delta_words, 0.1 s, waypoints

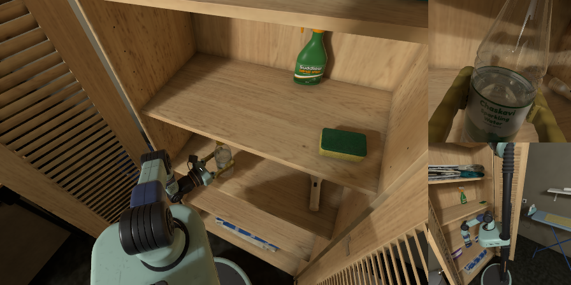R -37 720 490, 80 -1 59, 59 0 -80, 57. Camera 1611, -9 78 61, 99 11 0

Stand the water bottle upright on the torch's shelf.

R right 2 down 16 away 4 ccw 1 open 40
